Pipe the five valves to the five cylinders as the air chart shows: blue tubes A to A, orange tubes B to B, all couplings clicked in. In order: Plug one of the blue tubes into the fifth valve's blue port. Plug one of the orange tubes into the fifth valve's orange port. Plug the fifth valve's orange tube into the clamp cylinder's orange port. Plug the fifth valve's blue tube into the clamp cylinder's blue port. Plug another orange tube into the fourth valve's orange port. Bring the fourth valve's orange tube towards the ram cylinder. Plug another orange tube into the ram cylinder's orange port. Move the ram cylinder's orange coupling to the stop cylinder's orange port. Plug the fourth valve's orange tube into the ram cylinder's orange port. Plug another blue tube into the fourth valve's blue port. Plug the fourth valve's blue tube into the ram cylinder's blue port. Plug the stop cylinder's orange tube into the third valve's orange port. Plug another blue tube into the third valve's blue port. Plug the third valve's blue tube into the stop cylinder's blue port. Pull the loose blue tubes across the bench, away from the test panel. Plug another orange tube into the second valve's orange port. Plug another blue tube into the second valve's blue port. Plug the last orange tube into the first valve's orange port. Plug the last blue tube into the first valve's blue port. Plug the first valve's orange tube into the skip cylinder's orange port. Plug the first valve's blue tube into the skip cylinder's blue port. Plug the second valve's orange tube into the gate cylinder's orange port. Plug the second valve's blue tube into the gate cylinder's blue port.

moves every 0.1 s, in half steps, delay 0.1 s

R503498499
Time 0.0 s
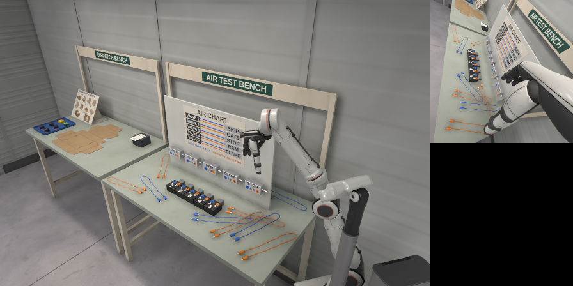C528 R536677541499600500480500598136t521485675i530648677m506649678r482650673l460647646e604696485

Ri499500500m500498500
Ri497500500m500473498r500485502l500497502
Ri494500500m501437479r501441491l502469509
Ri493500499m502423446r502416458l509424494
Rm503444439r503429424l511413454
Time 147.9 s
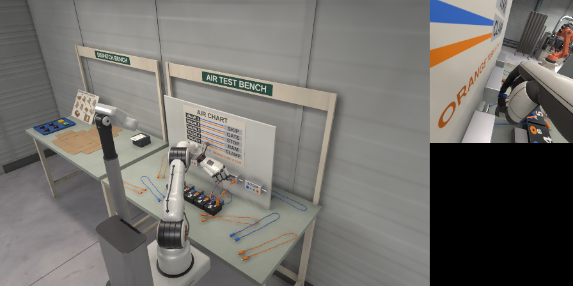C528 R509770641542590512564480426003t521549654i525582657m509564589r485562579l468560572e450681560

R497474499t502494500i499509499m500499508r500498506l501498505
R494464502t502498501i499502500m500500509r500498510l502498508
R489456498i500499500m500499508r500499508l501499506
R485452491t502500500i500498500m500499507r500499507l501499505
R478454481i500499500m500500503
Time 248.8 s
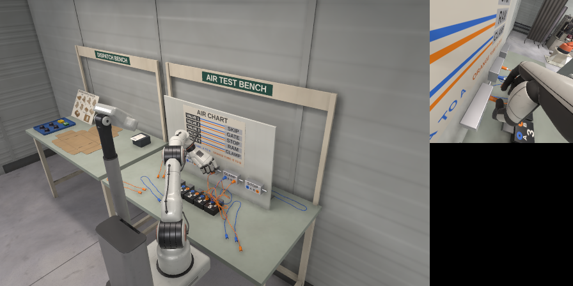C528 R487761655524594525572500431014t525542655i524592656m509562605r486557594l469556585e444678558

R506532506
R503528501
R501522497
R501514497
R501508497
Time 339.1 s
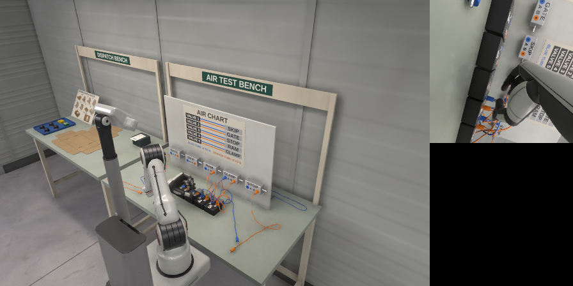C528 R462780628593536490513494599014t525542655i524592656m509562605r486558592l470556582e422669546

Rl500500501
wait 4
R502498499
hold
hold
hold
R500478496499498503500
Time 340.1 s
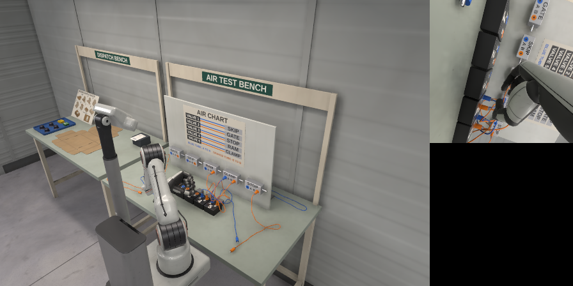C528 R462778628593536490513494599014t525542655i524592656m509562605r486557594l469556584e422668545

R499458491496494505500
R505442482492490510500
R516436473488486515500
R526436467484484520500
R530438462484482523500
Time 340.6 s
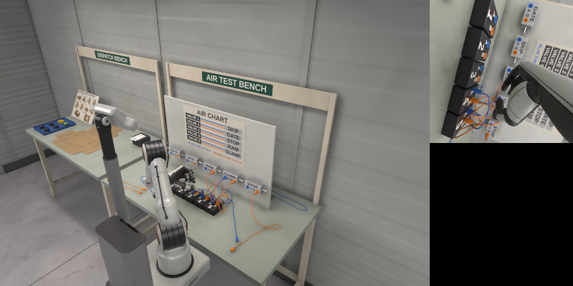C528 R464766624590543496504502600014t525542655i524592656m509562605r486557594l469556584e428657532

R533444459482482524500
R537450457482482524500
R539456458482482524500
R540462455482480524500
R534470461483484521500
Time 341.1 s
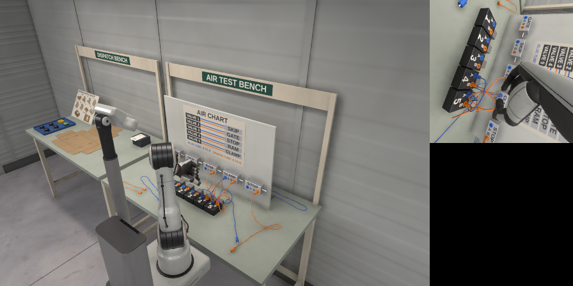C528 R473753614580561503483518597014t525542655i524592656m509562605r486557594l469556584e442644501

R530474466486486519500
R526482471488488515500
R526484474490490514500
R523488476489494512500
R522490479490494511500
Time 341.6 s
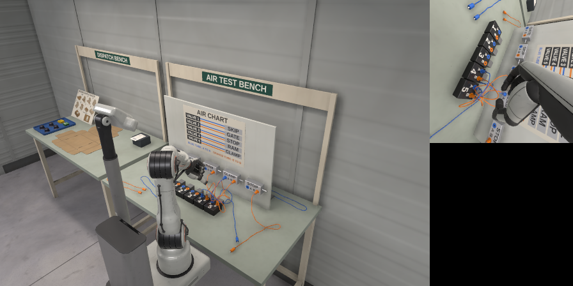C528 R479749606569572506467525591014t525542655i524592656m509562605r486557594l469556584e444643484

R519492478490492511500
R521494477492492510500
R521494477492492510500
R519494478490492511500
R519494478490492511500
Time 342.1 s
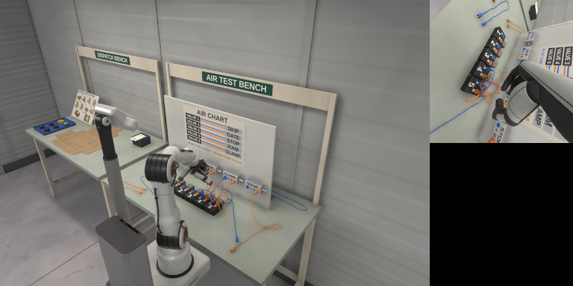C528 R484747600562578505457529586014t525542655i524592656m509562605r486557594l469556584e443644479

R523494476490492511500
R528496473489490512500
R528496470487488513500
R530498466486486516500
R534502461485484517500
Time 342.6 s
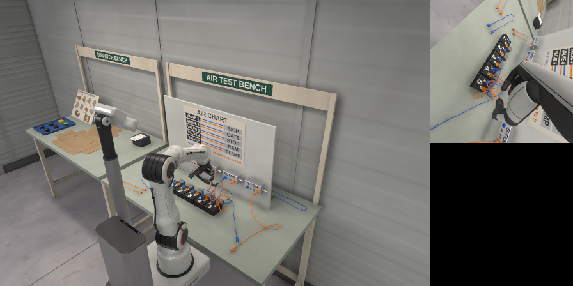C528 R489746593552585504445531578014t525542655i524592656m509562605r486557594l469556584e441644479

R542506454481482519500
R545510452479482523500
R547514451479480523500
R547520451478480521500
R546526449476480522500
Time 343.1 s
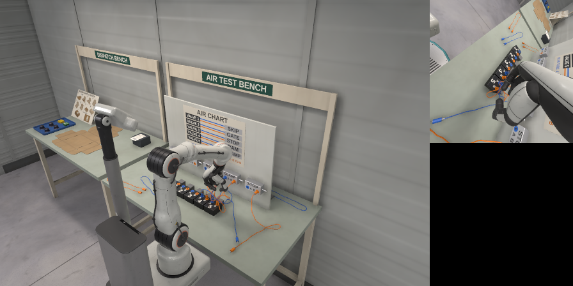C528 R499749581535594499425528561014t525542655i524592656m509562605r486557594l469556584e445643488

R544532450476480522500
R544540450476480522500
R542546451475480521500
R541552452475480521500
R537558454475480521500
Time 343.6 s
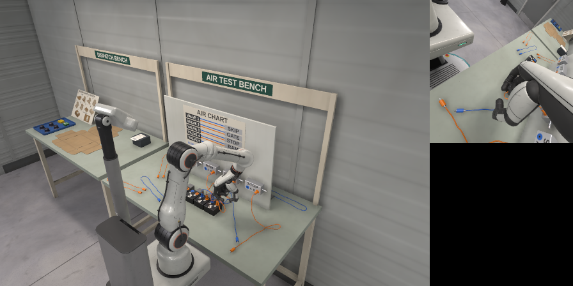C528 R510759568516598487410520540014t525542655i524592656m509562605r486557594l469556584e461646503

R537566454476478522500
R537574457476478522500
R535586458477480520500
R528592463479482516500
R523590469483484514500
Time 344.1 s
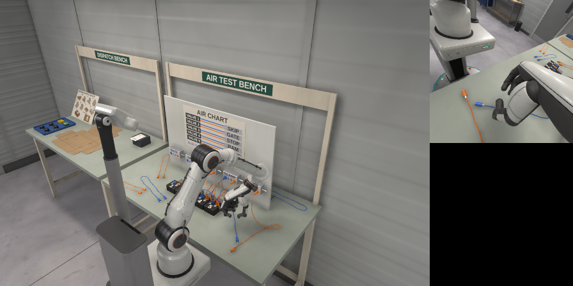C528 R519778557500596471402506519014t525542655i524592656m509562605r486557594l469556584e483658518

R515578476488488510500
R507558486493492504500
R502542492
R501524497499498498500
R499512498
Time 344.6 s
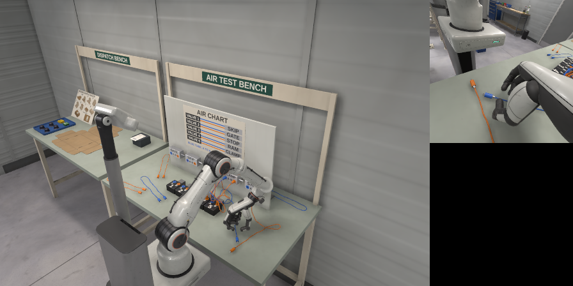C528 R521795552495593463401499511014t525542655i524592656m509562605r486557594l469556584e496671528

hold
hold
hold
hold
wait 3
R495502482500512500500
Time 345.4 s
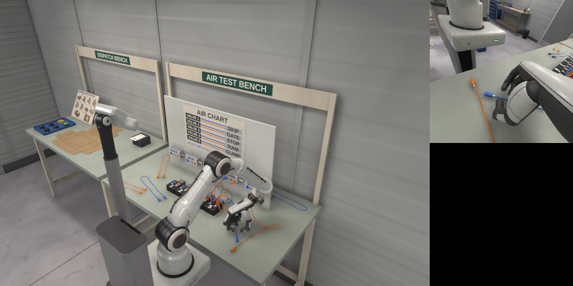C528 R521796552496593463401500511014t525542655i524592656m509562605r486557594l469556584e496672528

R494504466500524500500
R496510457500526500500
R496516464500518500500
R496522476500510500500
R497522488
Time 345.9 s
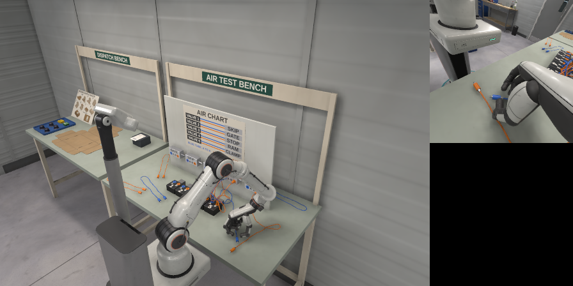C528 R520799545490593464404500527014t525542655i524592656m509562605r486557594l469556584e498670523

R498518494502502499500
R498514497
R499506498
R499502498
R499502498t499500500
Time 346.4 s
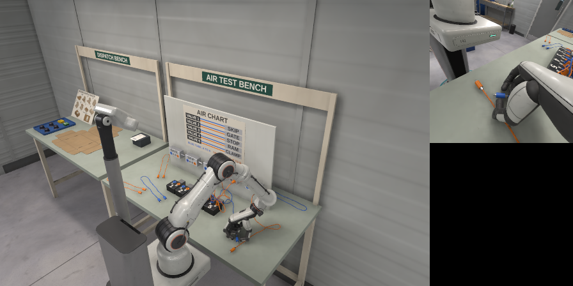C528 R520803543489593465404500529013t525542654i525592656m509562605r486557594l469556584e500672522

Ri500499501
Rt499501500i500499500
Rt500503499i501497499m500500497r500500497l501500497
Rt500506498i501494498m500500495r500500496l501501496
Rt500509497i501491497r500500496
Rt500509497i501492497m500500495r500500496l501501496
Rt501507498i501493498m500500496r500500496
Rt500504500i500496500m500500496r500501496l501501497
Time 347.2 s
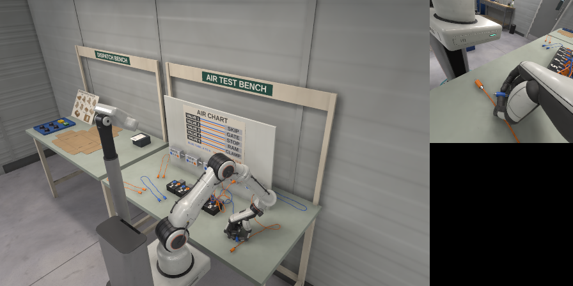C528 R520804543489593465404500529001t525550651i526584653m509562599r486557589l470557580e500672523

Rt500501501i500499501m500500496r500501496l500501497
Rm500500496r500501496l500501497
Rt500502500i500498500m500500496r500501496l500501497
Rt500503499i500497499m500501496r500501496l500501497
Rt500505499i501496499r500501497
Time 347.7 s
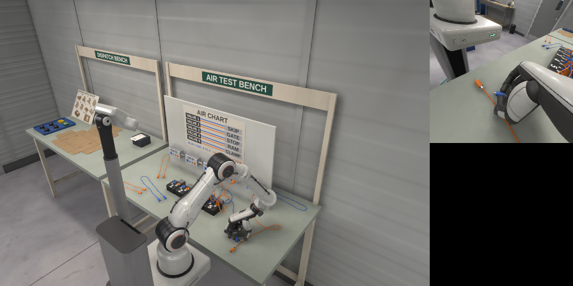C528 R520803543489593465404500529000t525552653i526583654m509562593r486558583l470558575e500672522

Rt500505498i501495498m500502498r499502498l500501498
Rt500506498i501494498
Rt500507497i501493497r499502499
Rt501509496i502492496
R499496498t502516493i503486493r500501500l501499501
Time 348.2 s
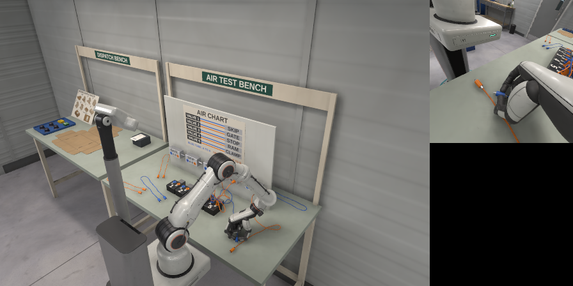C528 R520803543489593465404500529000t525552653i526582654m509564589r485560580l469560572e500672522

R499488498t502516492i503485492
R499478498t501515494i502486494m500500499r500501499l501500500
R499472498t500510496i501490496m500501498r500501498l500501498
R499464498t500507497i500493497m500500498
R499458498m500500499
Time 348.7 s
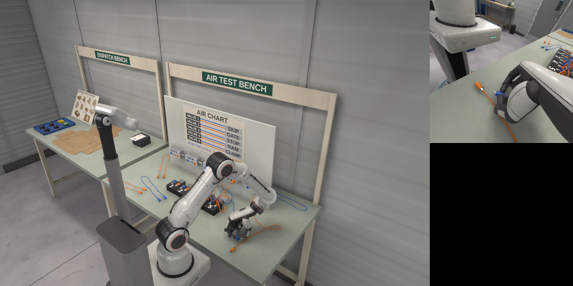C528 R520799543490593465404500529000t525553654i527582655m509564588r486561579l469560572e498670521

R497462499t501508496i501492496m500499501l501500501
R499470498t501511495i502490495r500500501
R499482498t501513493i502488494
R499492498t501509495i502492496r499500500
R499496498t500507496i501493497
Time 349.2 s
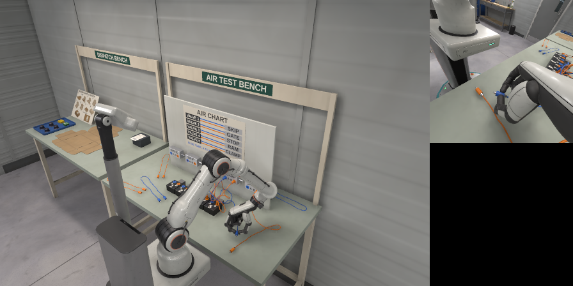C528 R520791543490593465404500529000t525553654i526581655m509564588r486561579l469560572e494666519

hold
hold
Rt501509497i502492497
R499496498
R497484499
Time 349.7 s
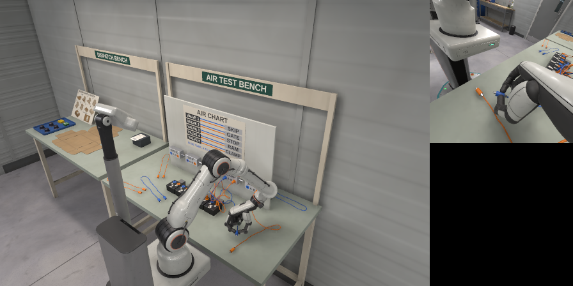C528 R520790543489593465404500529000t525553654i526581655m509564588r485561579l469560572e494666519

R497466499
R496442500
R493420504
R488406508498500501500t501510495i501490495l500499500
R485400510t501512494i501488494
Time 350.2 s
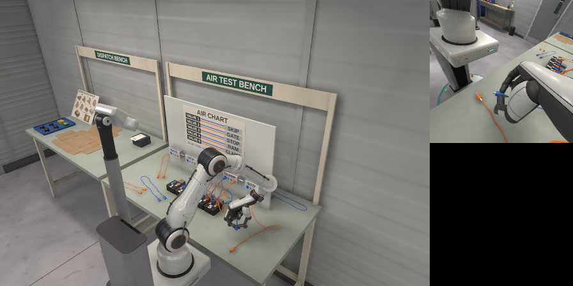C528 R519779544490593465404500529000t525553654i527582656m509564588r485561579l469560572e489661516

R480402513t501514492i502486493
R476410515t502516491i503485492
R470428520t502518490i503483491
R465446523t502520489i504481489
R463462524
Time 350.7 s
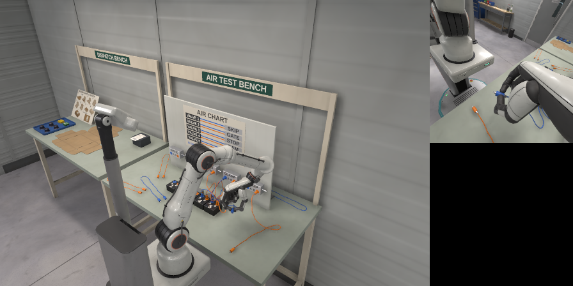C528 R514754548490593465404500529000t525553654i526581656m509564588r485561579l468559572e477653511

R464470526t502521489
R468474521
R473474517t501517491i503484491
R480476510t501514493i503487493l501501500
R487480506t501509495i502491496m500501499r500501499l501501499
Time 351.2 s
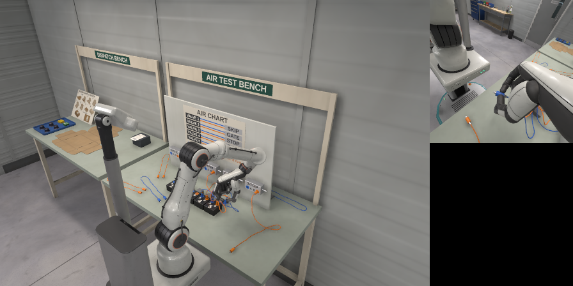C528 R505746554490593464404500529000t525554654i526581656m509564588r485561579l468559572e472651510

R494490502t501510495i502490495l501500500
Ri501491496m500501500
Rt500509495m500500501
hold
hold
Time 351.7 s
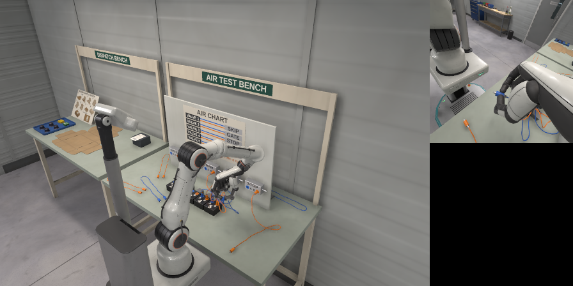C528 R503743556489593464404500529000t525553654i526581656m509565588r485562579l468560572e471650510

B500501500
B504508500
B511522500
B519536500
Rr500500501 B523544500
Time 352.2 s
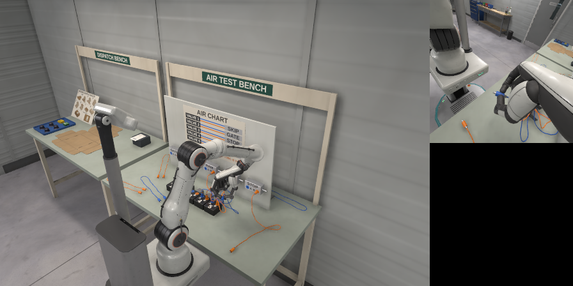C528 R502743559489593465404499529000t525553654i526581656m509565589r485562579l468560572e469650514

B523544499
B520538499
B514527500
R501498494 B506512500
Rt501511495i502490495
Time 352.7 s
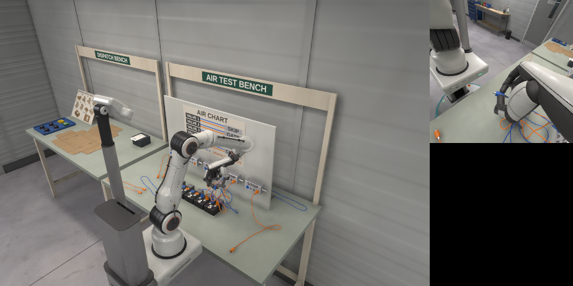C528 R492744582489593464404500529000t525553654i526581656m509565589r485562580l468559572e460650536

Rr500500499
Rt501510495
hold
hold
hold
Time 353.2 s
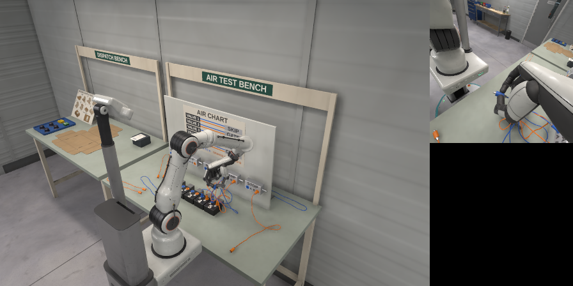C528 R493743582489593464404500529000t525553654i526581656m509565589r486561579l468559572e460650536

R504502495500508500500
R508506490500516500500
R513508487500522500500
R516510485502528499500t501512494i502489494
R517510486502532499500t501514493i502487493
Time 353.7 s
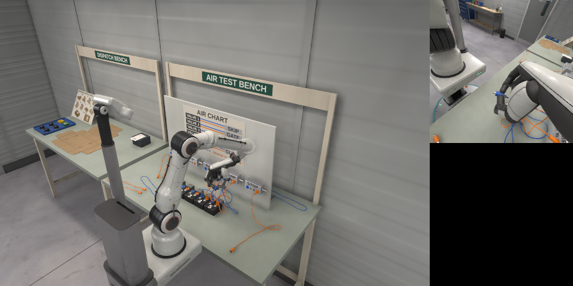C528 R494745581485593465408500539000t525553654i526581656m509565589r486561579l468559572e461650535

R517510486502536499500t501516492i503485492
R514508489501538497500t502518491i504483491
R512508490501536497500t502520489i504481489
R510508493501536497500t502521488i502480488
R509506496502538499500i500480488
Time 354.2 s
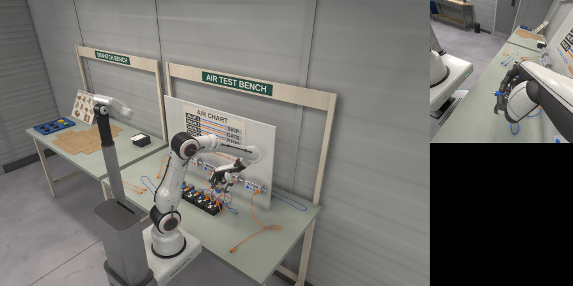C528 R498748578475593471426501567000t525553655i529581657m509565589r486561579l468559572e461649530

R508504497502536499500
R506504498501536497500
R504502502501536497500
R501502504501536497500
R499502506501536497500
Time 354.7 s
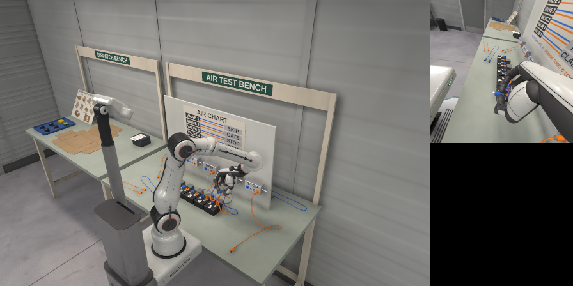C528 R500749579467592481453501588000t525554654i530581657m509565589r486561579l468559572e457647525

R497500507501536497500
R497498509501538497500t504521489
R495498510502536496500
R493498512502536496500
R493498514501536497500
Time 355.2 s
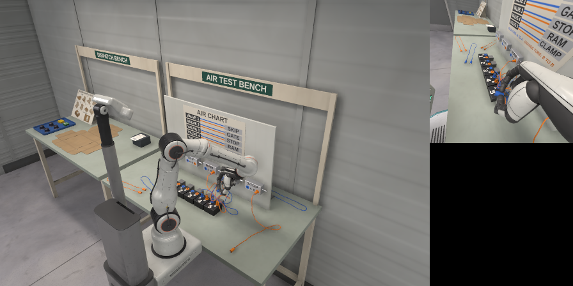C528 R500750582463593492483502598000t525554655i530581657m509565589r486561579l468559572e448645520

R490498518501536497500
R489496519501536497500
R486496519501536497500
R487496520501538497500
R485496521501538497500
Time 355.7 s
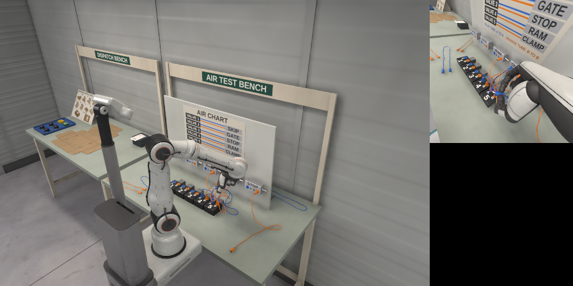C528 R497750588463593506520502598000t525554655i530581657m509565589r486561579l468559572e436643514

R485494524501536497500
R481494526501536497500
R480494528501536497500
R480496527501536497500t505520488
R481496526501534497500
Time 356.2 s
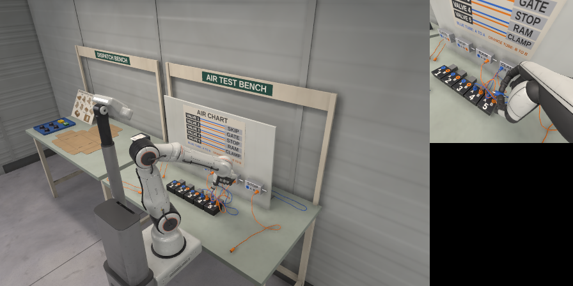C528 R494749594467593516550503587000t525554655i530581657m509565589r486561579l468559572e422644506

R482496524501530497500
R484494523501526497500
R487496520499522498500
R489496519500520500500
R488498518500518500500
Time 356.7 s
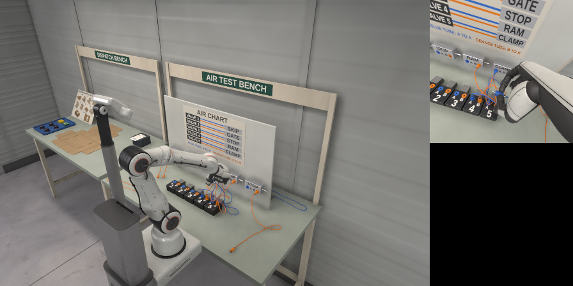C528 R490748602474593525574502568000t526554655i530581657m509565589r486561579l468559572e416647497

R488498515501516497500
R490498514501516497500
R492498513500516500500
R492500513500514500500
R492498513500512500500
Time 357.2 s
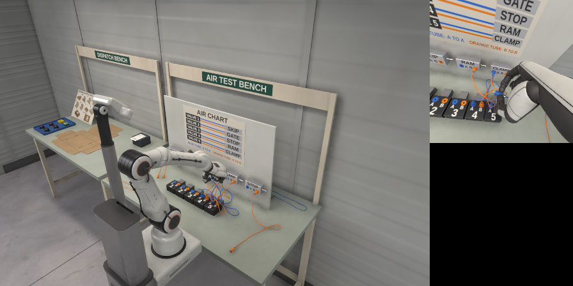C528 R487748607479594528584502555000t526554655i530581657m509565589r486561579l468559572e417648492

R492498513500514500500
R492498513500514500500
R490500514500514500500
R490500514500514500500
R489500517500516500500t505521489i500479487
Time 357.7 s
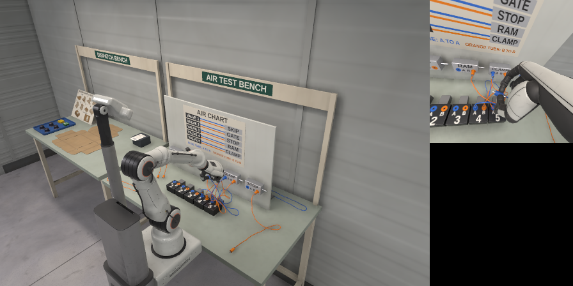C528 R485748610483594531589502545000t526554655i530581657m509565589r486561579l468559572e420648490

R488500518500518500500
R487500520500520500500
R485500524500524500500
R479502530500528500500
R475502535500532500500
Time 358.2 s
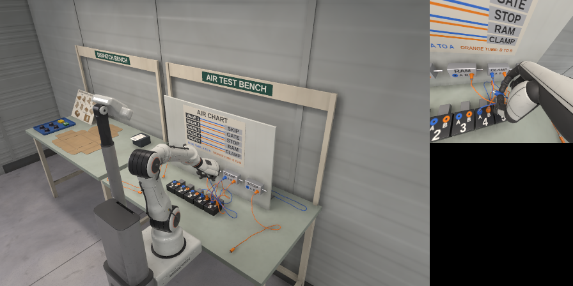C528 R481748616489594533596502526000t527554655i529582657m509565589r486561579l468559572e427646493

R475504538500536500500
R474506541500536500500
R473510539500534500500
R473512539498534501500
R473512539498536501500
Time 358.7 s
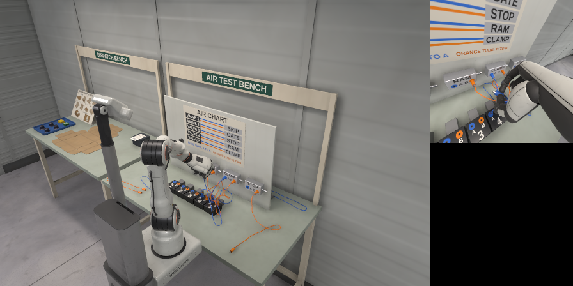C528 R475749626501594535600501494000t527554655i529582657m509565589r486561579l468559572e434643509

R473514539500536500500
R472516542500534500500
R472520542498534501500
R474524541498534501500
R475524538501532502500
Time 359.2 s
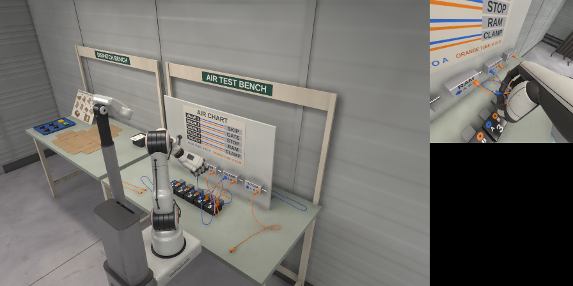C528 R468753637514594532592500460000t527554655i529582657m509565589r486561579l468559572e433646535

R485516524501520502500
hold
R502498496
Rt505519490i501481488
Rt505514493i500484491m500500499
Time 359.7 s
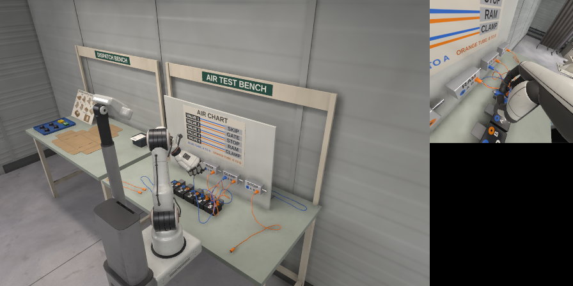C528 R465757643518594529584500446000t527554655i529582657m509565589r486561579l468559572e431650547

Rt503510495i500489494m500500498r500501498l500501499
Rt502509495i501491495m500500499r500501499
R502498496l501500500
Rm500500501r500499501
hold
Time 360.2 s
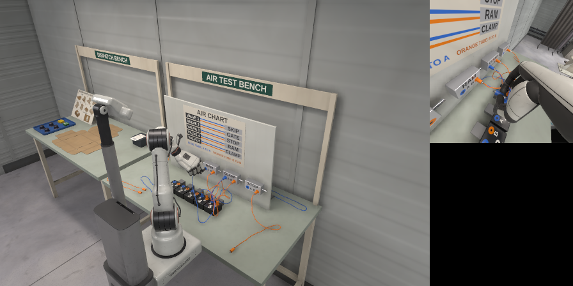C528 R465756643518594529585501447000t527553655i526581657m509565587r486562578l468560571e431650547

hold
R489516517500514500500
R481534536500528500500
R481544544499528498500t501512494i502489494m500499501l501500501
R489544534500520500500t502514493i503487493
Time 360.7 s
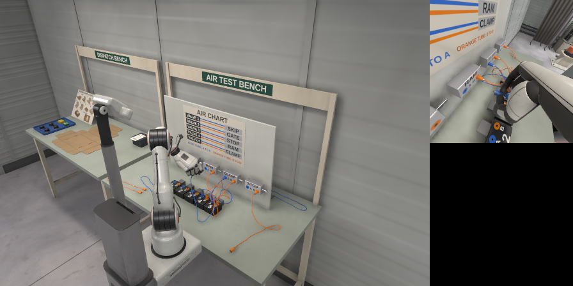C528 R463760646521594527579501438000t527553655i526581656m509565588r486561579l469560571e430654555

R498538523501514502500t502516492i503485492
R504532514501508502500t502518491i503483490
R504520507t503520490i504481489
R501510502t503521488i504480488
R500500500
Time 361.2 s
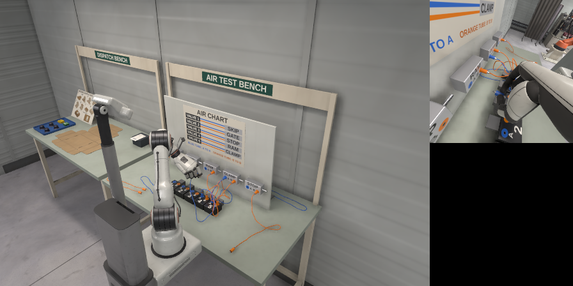C528 R462770653524594524571500429000t526553655i526581656m509564589r486561579l469559572e428662568

Rt503517491i504484491m500501499
Rt502512494i501487493m500501498r499501498l500501499
Rt501509496i499490494
Rr500500499
Rt502509496m500500501l501499501
